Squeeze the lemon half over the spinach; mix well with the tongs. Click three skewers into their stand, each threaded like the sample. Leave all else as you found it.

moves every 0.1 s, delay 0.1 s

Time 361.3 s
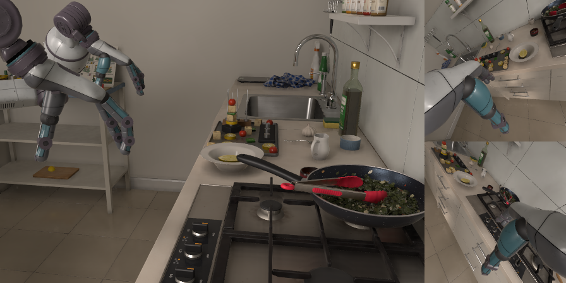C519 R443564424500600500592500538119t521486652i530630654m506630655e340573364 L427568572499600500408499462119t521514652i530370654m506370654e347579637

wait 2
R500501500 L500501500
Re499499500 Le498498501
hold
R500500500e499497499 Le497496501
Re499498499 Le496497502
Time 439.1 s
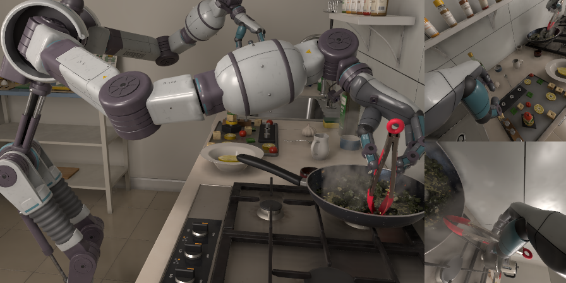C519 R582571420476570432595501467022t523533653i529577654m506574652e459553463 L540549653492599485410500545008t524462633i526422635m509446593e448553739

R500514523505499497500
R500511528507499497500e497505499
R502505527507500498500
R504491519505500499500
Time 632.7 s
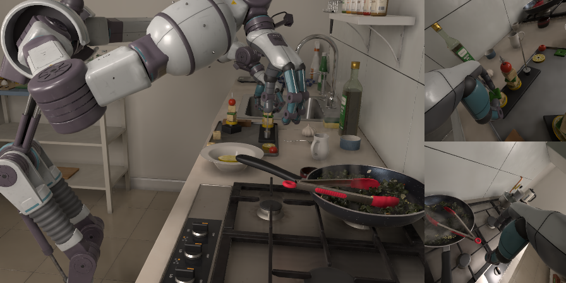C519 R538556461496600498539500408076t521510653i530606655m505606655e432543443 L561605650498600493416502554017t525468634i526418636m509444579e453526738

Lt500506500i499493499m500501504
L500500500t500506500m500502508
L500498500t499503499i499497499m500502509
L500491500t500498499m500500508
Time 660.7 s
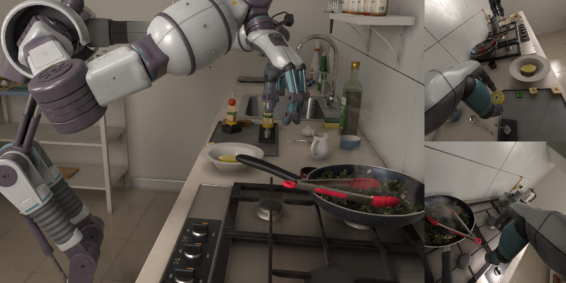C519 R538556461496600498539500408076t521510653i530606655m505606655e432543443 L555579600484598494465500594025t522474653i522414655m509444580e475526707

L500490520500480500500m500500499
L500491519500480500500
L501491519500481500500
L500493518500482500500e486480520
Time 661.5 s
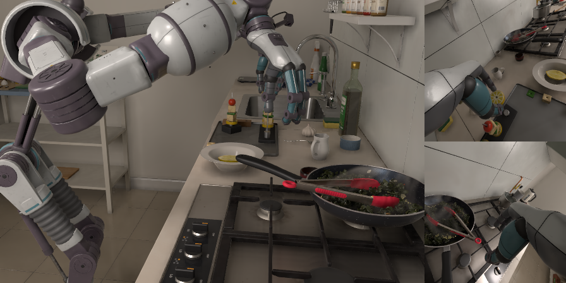C519 R538556461496600498539500408076t521510653i530606655m505606655e432544443 L555573613488598487425500566025t522474653i522414654m509444579e465513722

hold
L500500501
L500500500
hold
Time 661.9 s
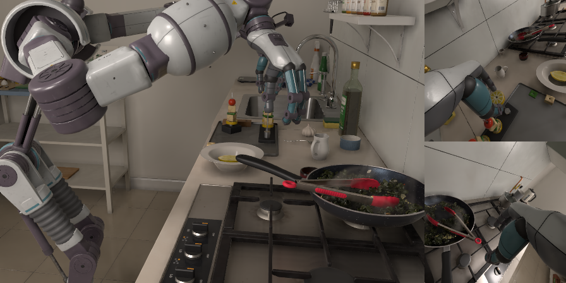C519 R538556461496600498539500408076t521510653i530606655m505606655e432543443 L555574615489598486422500562025t522474653i522414654m509444579e464512723

hold
L500503499
L501507499
L501512499
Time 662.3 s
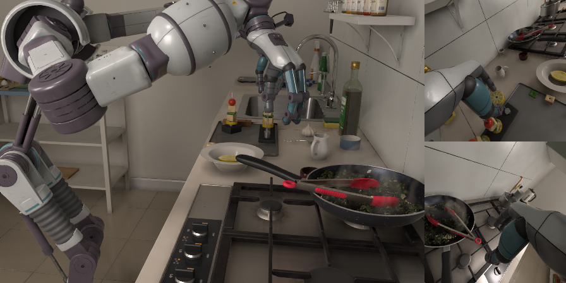C519 R538556461496600498539500408076t521510653i530606655m505606655e432543443 L555575614489598486422500562025t522474653i522414654m509444579e465513723

L501516500
L500527500e501511500
L500539500e502515499
L500547500e503520498
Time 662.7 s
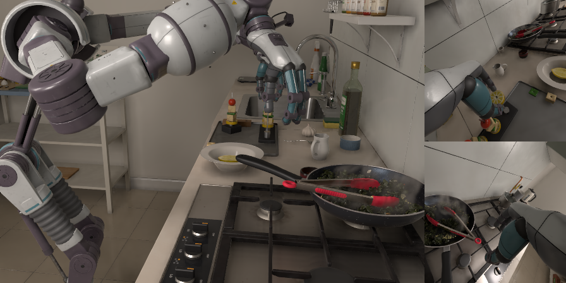C519 R538556461496600498539500408076t521510653i530606655m505606655e432543443 L555584614489598486422500562025t522474653i522414654m509444579e465518722

L500550501e503524498
L500546500e502523498
L500539500t500493499i501507499e502520498
L499526500t500498500i500502500e501513499
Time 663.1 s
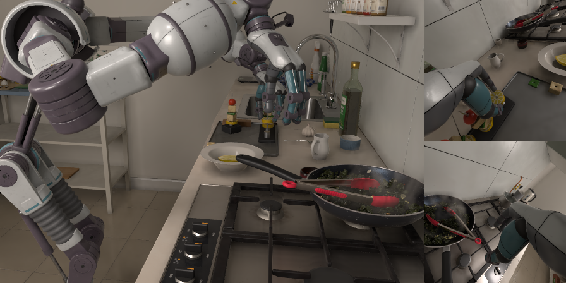C519 R539556461496600498539500408076t521510653i530606655m505606655e432544443 L556604614489598486422500563025t522474653i522414654m509444579e467527721

L499513500t500501500i500499500
hold
Lt500501500i500499500
Lt500501500
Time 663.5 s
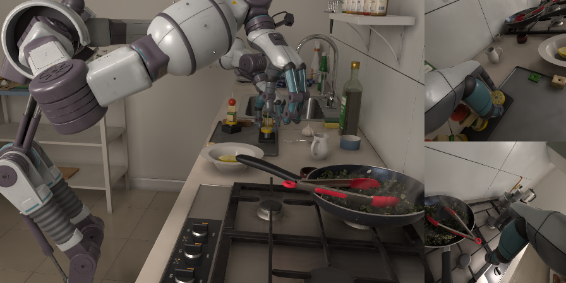C519 R538556461496600498539500408076t521510653i530606655m505606655e432544443 L555609614489598486422500562028t521476653i522412655m509444579e467529721

Lt500503500i499497500
Lt500504500i499497500
Lt500502500i499497500m500500501
Li499497500m500501507
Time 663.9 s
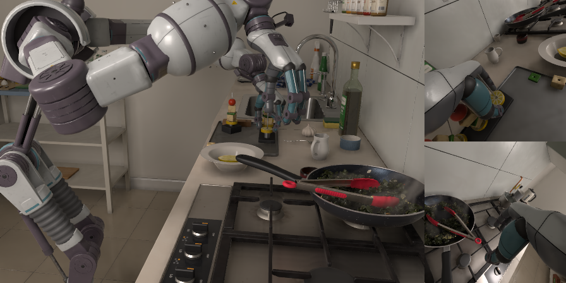C519 R538556461496600498539500408076t521510653i530606655m505606655e432544443 L555609614489598486422500562032t521479653i522409655m509444579e467529721

L500496500i500497500m500500507
L500489500m500500507
L500476500m500500507
L500463500m500501506e497480503
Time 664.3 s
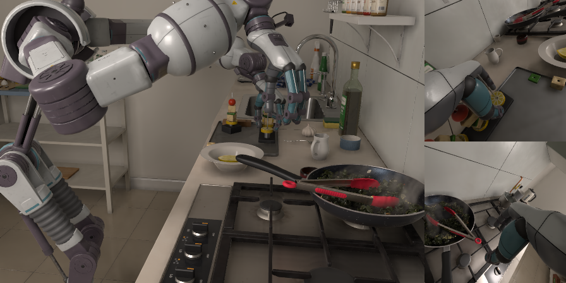C519 R539556461496600498539500408076t521510653i530606655m505606655e432544443 L555605614489598486422500562033t521479653i522406655m509445587e466527722

L500453500m500501505e497474503
L499448499e496473503
L494457496500497500500m500500501e496476503
L489468490500494500500i500501500e497477501
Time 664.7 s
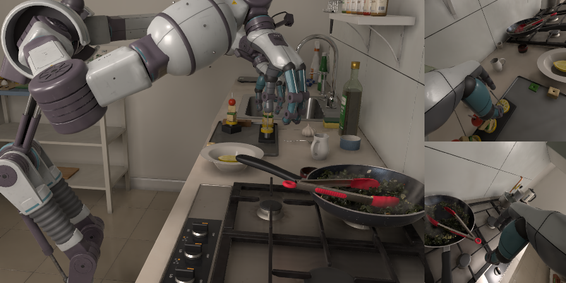C519 R538556461496600498539500408076t521510653i530606655m505606655e432544443 L555589614489598486422500562033t521479653i522406655m509446593e465519722

L479492482500491501500t500496500i500504500e499481498
L472510474500488501500t500495500i500505500
L467521469500485500500i500505500
L464529467500484500500t500496500i500504500
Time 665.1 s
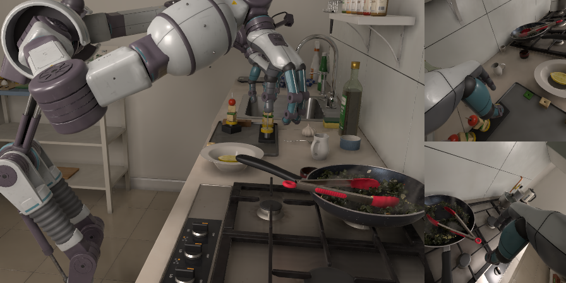C519 R538555461496600498539500408076t521510653i530606655m505606655e432544443 L546584605491598485413500549027t521475653i522410655m509446593e465510721

L463530466500483500500t500501500i500501500
L463530466500483500500t500497500i500504500m500500499e515512478
L465529468500484500500t500499500i500501500m500499500
L467526471500485500500t500499500i500502500
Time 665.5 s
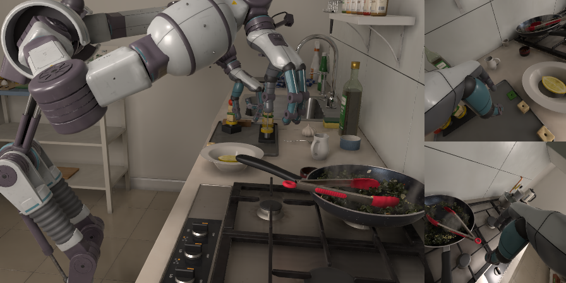C519 R538556461496600498539500408076t521510653i530606655m505606655e432544443 L531596591495598483404500527024t521473653i522413655m509446592e471515713

L474522477500488500500t500499500i500499500m500500501
L483514484501492500500
L491508491501496500500e506503488
Lt500499500
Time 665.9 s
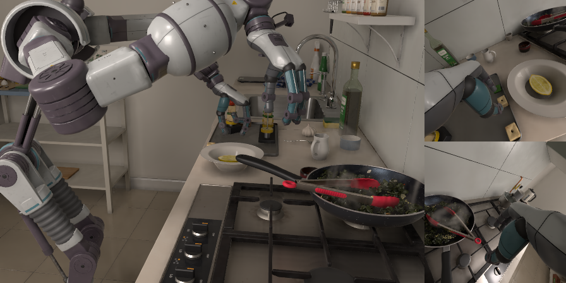C519 R538556461496600498539500408076t521510653i530606655m505606655e432544443 L521604583498598482401500511023t522472653i522413655m509446593e475521705

L499501500
hold
hold
L503507500
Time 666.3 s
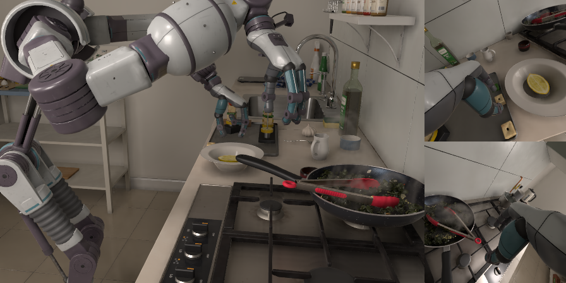C519 R538556461496600498539500408076t521510653i530606655m505606655e432543443 L521605582499598483401500511022t522471653i522413655m509446593e475521705

L506517499500499501500
L506525499e503515495
L504524499i500501500e502514496
L502518500t500497500i501505500e501511498
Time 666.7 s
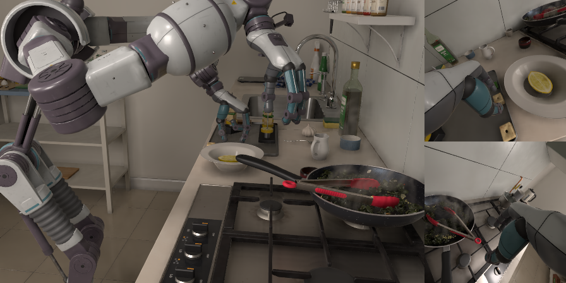C519 R538556461496600498539500408076t521510653i530606655m505606655e432544443 L523612582498598483401499510022t522471653i522413655m509446593e476526703

L500510500t500496500i501506500e500507500
L499504500t500496500i501506500e500503501
L500500500t499496500i500506500e500500501
Lt499496500i500505500
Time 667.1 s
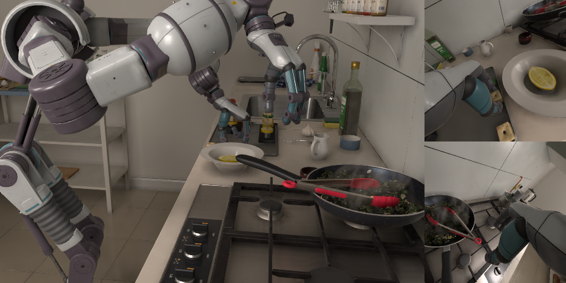C519 R538556461496600498539500408076t521510653i530606655m505606655e432544443 L523616582498598483401500510015t522467653i523419655m509446593e476528703

Lt499500500i500501500
Lt501498499i501504499m500500499
Lt501494499i501507498m500500496
Lt501491498i501509497
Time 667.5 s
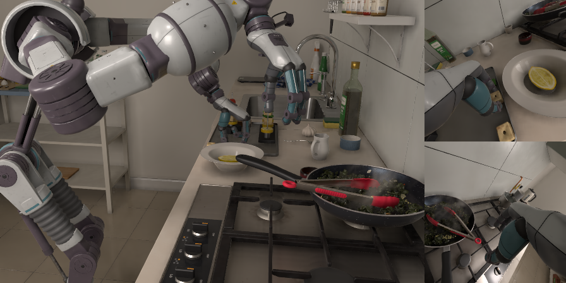C519 R538556461496600498539500408076t521510653i530606655m505606655e432544443 L523616582498598483401500510014t521467653i523421655m509446593e476528703

L500496500t501491498m500500496
L501490501t501490498i501509498m500500496
L505480505500501500500m500500496
L510471510500502500500m500500496e494478511
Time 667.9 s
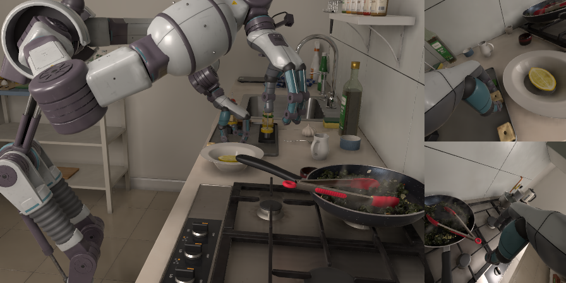C519 R538556461496600498539500408076t521510653i530606655m505606655e432544443 L523613582498598483401500510012t521466653i523422655m509445587e476525705

L517464517500502500500m500500496e491472516
L523460524500503500500e488471520
L527461528500504500500m500500496e486475523
L530460530500504500500e485476522
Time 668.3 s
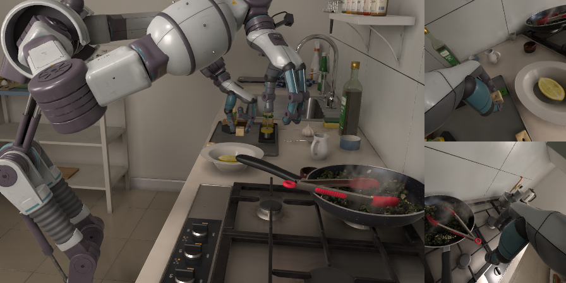C519 R538556461496600498539500408076t521510653i530606655m505606655e432544443 L531598590497599483401500514012t521466653i523422655m509445582e471514712

L530461531500504501500e485477520
L531461531500504500500m500499498e486479517
L530463530500504500500e487484516
L529463529500504500500e489485512
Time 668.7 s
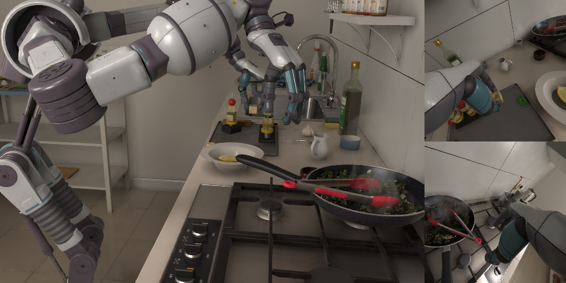C519 R538556461496600498539500408076t521510653i530606655m505606655e432543443 L544581603496599483402500520012t521466653i523422655m509445579e465505720

L526471526500503500500
L522482521500502500500
L515495514500501500500
L508502508
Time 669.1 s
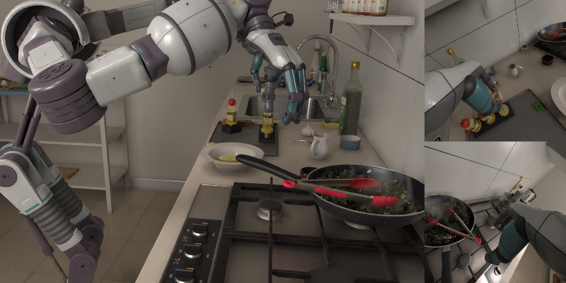C519 R538556461496600498539500408076t521510653i530606655m505606655e432544443 L554571614495598483403499524013t521466653i523422655m509444579e463504722

L503505503
hold
hold
hold
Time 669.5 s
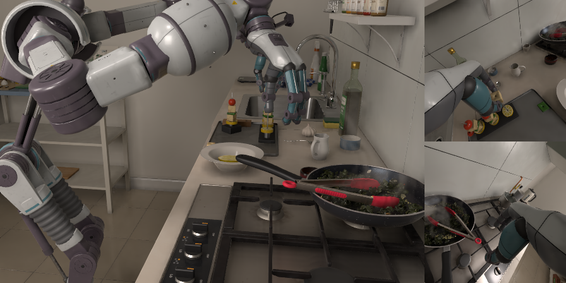C519 R538556461496600498539500408076t521510653i530606655m505606655e432544443 L555572615495598483403500524013t521466653i523422655m509444579e463505723

L500503499
L500506499
L501511499
L501515500e502506499
